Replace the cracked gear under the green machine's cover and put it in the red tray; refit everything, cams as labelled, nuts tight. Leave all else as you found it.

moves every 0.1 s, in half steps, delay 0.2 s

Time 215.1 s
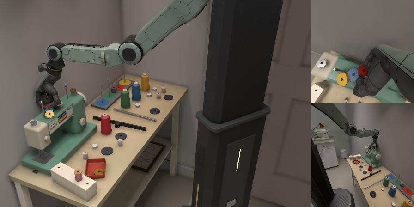C532 R383722584524586456422544544028t522523629i522589631m508552590r486548580e478647578

Rt500502500i501496500
Rt500506500i501493500
Rt500509500i501490500
Rt500507500i500499500
Rt500499499i500498498m500500499r500500499
Rt500499499i501497498m500500496r500500497
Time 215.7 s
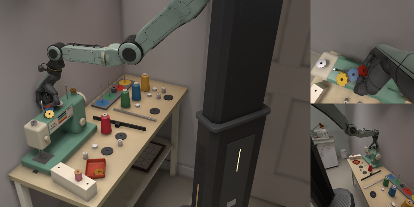C532 R383721584524586456422544544022t522528629i522585631m508552590r486548580e478647578

Ri501495498r500500496
Rt500502499m500500496
Ri500494498m500500496r500500497
Rt501503499i501494498m500500496r500500497
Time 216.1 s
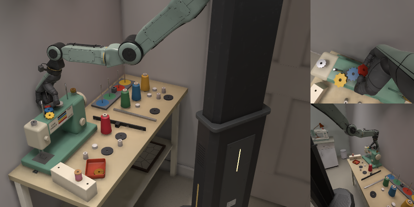C532 R383722584524586456422544544021t522529628i523585631m508553587r486548577e478647578

Rm500500496r500500497
Rt500503500i501493498m500500497r500501497
Rt500503500i501492498m500501497
R501498498t500504500i501491498r500501498
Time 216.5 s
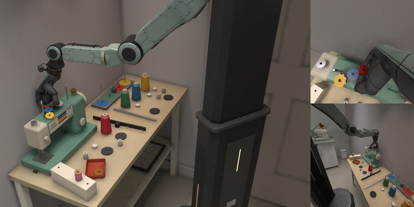C532 R383722584524586456422544544019t523531627i523585630m508553582r486548573e478647578

Rt500504499i501491497m500501498r500501498
R503496497t500505499i501491497m500500498r500501498
Rt500506498r500501498
R504496499i502490496m500500498r500501498
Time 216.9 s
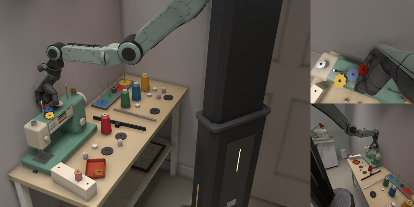C532 R383721584524586456422544544018t522531628i523584631m508554579r486550571e478647578

R504494499r500501498
R504492499
R504492499i501490497
Rt501504499i501494498
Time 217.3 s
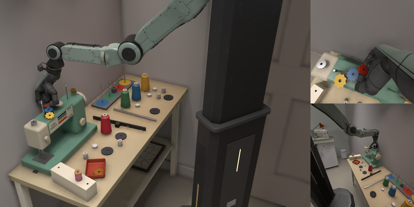C532 R383721584524586456422544544018t522532628i523584630m508554577r486551568e478647578

Rt500501500i500497500
R500502500
Ri500497499
R502496499r500500501
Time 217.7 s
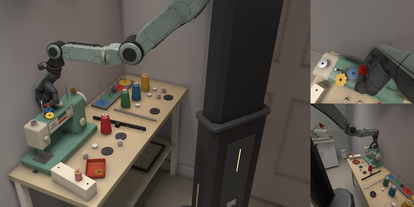C532 R383720584524586456422544544018t522531628i523582630m508554576r486551567e478648577

R504484499
R508474498
R507466496
R507460494t500502499
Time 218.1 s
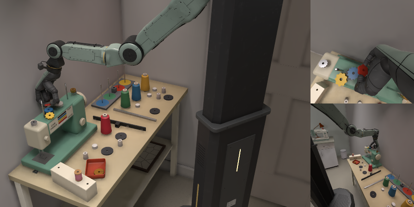C532 R384718584524586456422544544019t522530629i523583630m508554576r486551568e479648577

R507456494t500503498i501495498
R507458496t500504498r500500499
R508460498t500505498i501494498
R508464500502494501500t500506499i501493498
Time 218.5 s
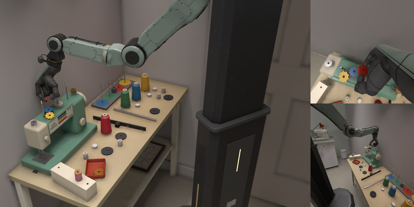C532 R385710583523587456422544544019t522530628i523583630m508554576r486551568e481650576

R507478504509484510500t500507498i501492497
R508492506515478516500t501506499i501493498
R509498508518476520500t501505498i501494498
R507500508518474520500t500502499i500497499m500501499
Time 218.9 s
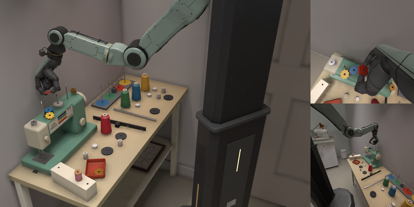C532 R387703583523589460418539541018t522531628i523582630m508554576r486551567e484652576

R509502510518474518500
R510502512516476520500m501500500
R510502512516476520500t500501499m500499501
R509502510518474520500t500502499
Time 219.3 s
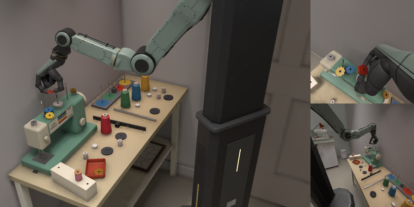C532 R388703586515596477406521528019t522531628i523583630m508554576r486551567e491658573

R509502510518474520500t500503499i501495498
R510504512516478518500t500504499i501494498
R509508510513482515500t500505499i501493498m500501499
R506508507509486510500t500503499i501495499
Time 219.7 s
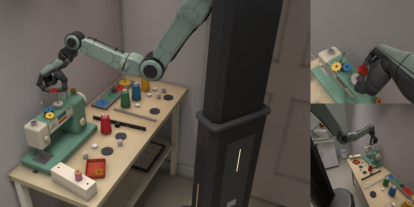C532 R390703589503600493401503510018t522531628i523583630m508554576r486551567e500664572

R503504503506492505500t500501499i501497499
Rm500500501
Ri500497499
Rt500501500r500500501
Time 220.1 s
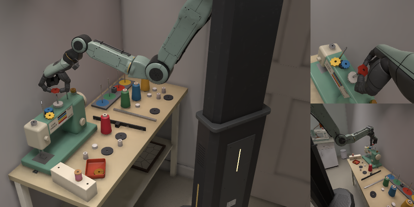C532 R391704591495600500400495500019t522531628i523583630m508554576r486551567e505666571

R500502500499502498500
R500506500505502494500
R500510500510500493500
R500512500512500490500
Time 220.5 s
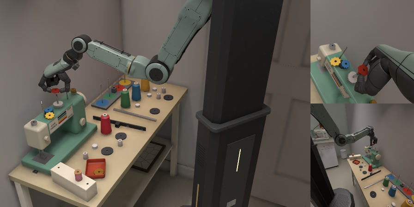C532 R391705591495600501400495500019t522530628i523583630m508554577r486551568e504666571

R500512500510502493500
R500510500
R502512499
R500512500
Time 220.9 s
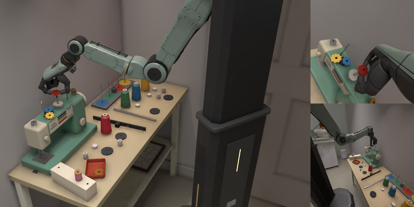C532 R391707591501600508400501501019t522530628i523583630m508554577r486551568e502665570

R500510500
hold
hold
hold
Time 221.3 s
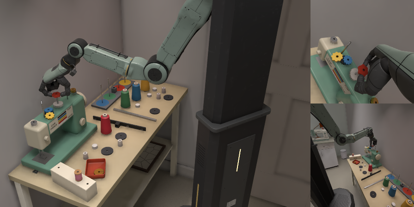C532 R391710591501600509400501501019t522530628i523583630m508554577r486551568e503665570

R500506500
R500512500
R500516500
R500516500
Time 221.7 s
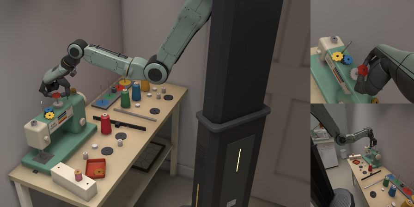C532 R391711591501600509400501501019t522530628i523583630m508554577r486551568e503665570

R502516499
R500514500
hold
hold
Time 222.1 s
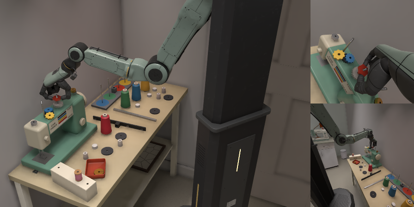C532 R391714591501600509400501501019t522530628i523583630m508554577r486551568e503666570

hold
R502508499
R502516499
R500518500
R500516500
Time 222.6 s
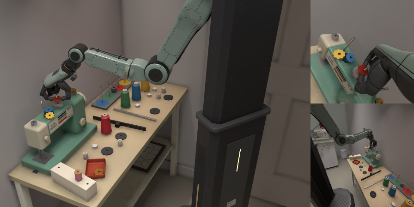C532 R391716591501600509400501501019t522530628i523583630m508554577r486551568e504666570

Rt500501500i500499500
Rt500499500i500501500
hold
Rt500499500i500501500
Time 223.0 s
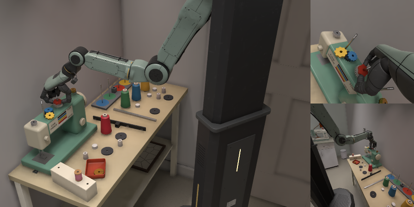C532 R391719591501600509400501501019t522530628i523583630m508554577r486551568e504666570

Rt500498500i500501500
Rt500496500i500503500
Rt500494500i499506500m500499504r500499503
R500500500i500504500m500499507r500499506
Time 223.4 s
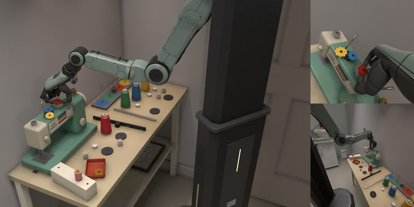C532 R391719591501600509400501501022t522529629i523585630m508554577r486551568e504666570

Rt500498500i500502500m500500507r500499506
Rm500500507r500499506
Rm500499506r500498505
Rm500499505r500498504
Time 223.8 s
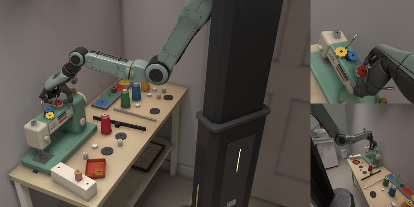C532 R391719591501600509400501501029t522523628i522589631m508553583r486550574e504666570

Rr500499503
hold
R501496502
R501482502
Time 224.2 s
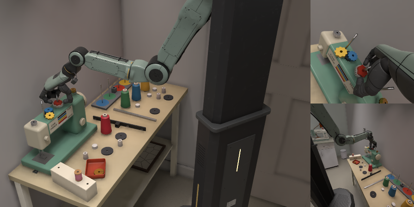C532 R391719591501600509400501501028t522523628i522589631m508553589r486548579e504666570

R499468498
R495464489498494501500
R487468479494486502500
R480480466492480502500
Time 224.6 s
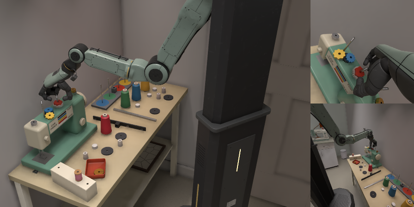C532 R391714591501600509400501500028t522523628i522589631m508553589r486548580e504666570

R473494458491474505500
R474504454489472505500
R475508459489476505500
R486524475493486504500
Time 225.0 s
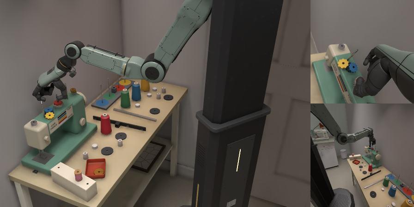C532 R386711582497600503401498483028t522523628i522589631m508553589r486548580e500664570

R497540490
R499528498
R500508500
hold
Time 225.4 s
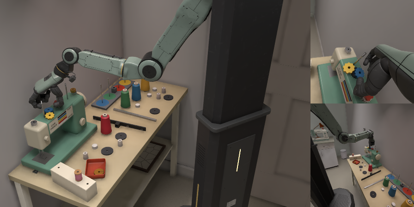C532 R383717577496600499403495474028t522523628i522589631m508553589r486548580e497663571

hold
R501508502
R502516501
R502520499
R500518500
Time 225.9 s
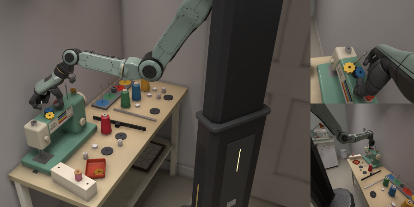C532 R383718577495600498403495475028t522523628i522589631m508553589r486548580e497663571

R500510500
hold
hold
Rt500503500i500496500
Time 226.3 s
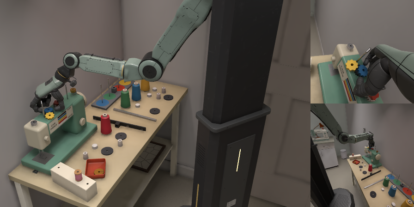C532 R383721577495600498403495475028t522523628i522589631m508553589r486548580e498663571

Rt500507500i500493500
Rt500510500i501490500
Rt500511500i501493500
R500500500500498500500t500500499i500499499r500500499
Rt501502498i501496497m500500497r500500497
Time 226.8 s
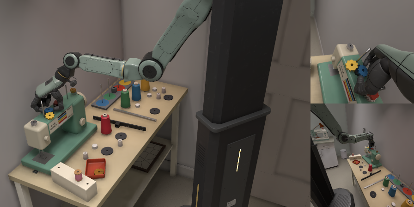C532 R383721577495600498403495475020t522529629i523583631m508553589r486548580e498663571

Rt501505497i501492496m500500496r500500496
hold
Rt500508498i501491498m500500496r500500497
Rm500500496r500500497
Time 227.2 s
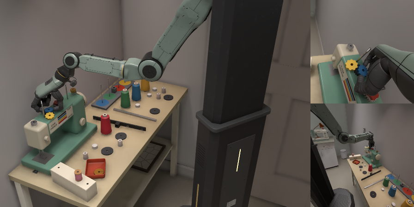C532 R383721577495600498404495474018t523530628i523582630m508553587r486548577e497663571

Rm500500496r500500497
Rm500500496r500501497
Rm500500496r500501497
R500498500
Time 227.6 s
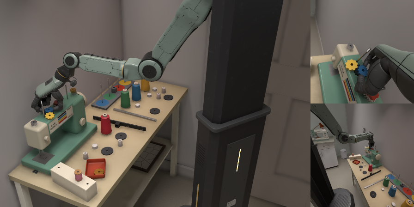C532 R383721577495600498404495474018t522530628i523581630m508553582r486548573e497663571

R500496500m500500497r500501497
R500486500
R500474500m500501498r500501498
R502476499
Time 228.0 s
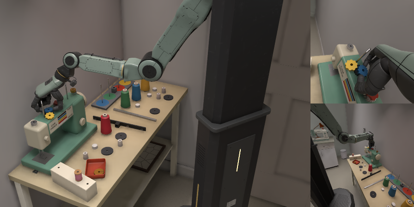C532 R383721577495600498404495474018t522531628i523582630m508553578r486550570e497663571

Rr500502499
hold
hold
hold
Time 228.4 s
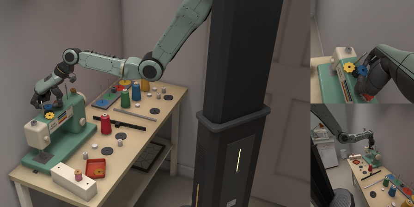C532 R383717577495600498404495474018t522531628i523582630m508554576r486551568e498663571

R500474500
R500450500
R500442500
R500444500
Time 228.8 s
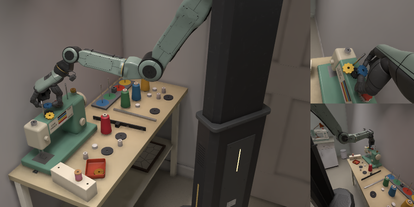C532 R383713577495600498404495474018t522531628i523582630m508554576r486552568e498663571

R496446495500502500500
R494452487500506500500
R486472467500510500500
R478490448500516500500
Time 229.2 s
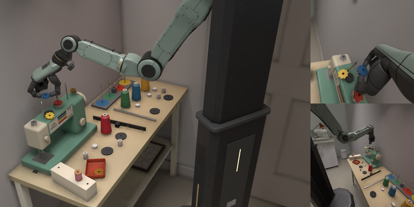C532 R383701577494600499403494475018t522531628i523582630m508554576r486552568e496662571

R476500440500520500500
R475500438500520500500
R475500438500518500500
R477502444500518500500
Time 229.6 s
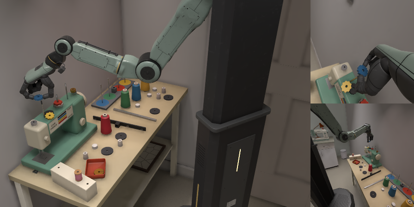C532 R378699565495600499401495488018t522531628i523582630m508554576r486552568e494661566

R484520461500514500500
R493538477
R497548490501502502500
R499552498
